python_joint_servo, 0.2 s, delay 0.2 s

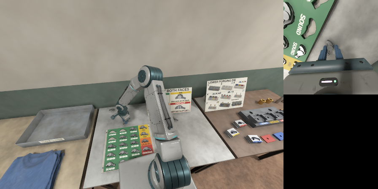R joints 4 52 30 111 -50 31 120, 502 159 19, 0 0 -100, 85 52 0, 24. Torso joints 570. Base. Camera 4 130 787, 71 -18 -68, -24 -97 0
arm.servo_j([0.067, 0.906, 0.525, 1.935, -0.870, 0.548, 2.090])
arm.gripper.move(0.024)
torso.move(0.570)
base.move(0.000, 0.000, 0.000)

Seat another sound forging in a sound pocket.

arm.servo_j([0.072, 0.896, 0.532, 1.938, -0.862, 0.555, 2.084])
arm.gripper.move(0.000)
